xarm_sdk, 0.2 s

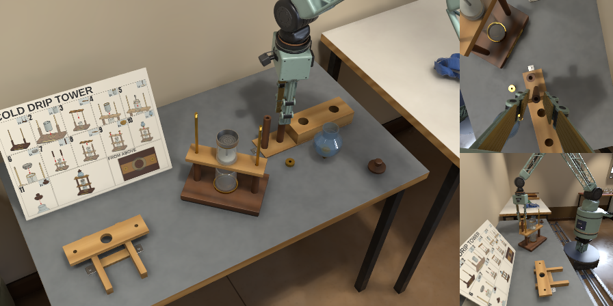R 799 -234 126, 0 0 -100, 65 -76 0, 39. Base. Camera 300 893 1275, 35 -58 -74, -84 -54 3
arm.set_servo_cartesian([798.8, -233.6, 126.3, -179.8, 0.1, 40.6])
arm.set_gripper_position(190)
base.move(0.0, 0.0, 0.0)

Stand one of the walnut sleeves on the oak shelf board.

arm.set_servo_cartesian([798.9, -233.5, 124.5, -179.9, 0.0, 40.6])
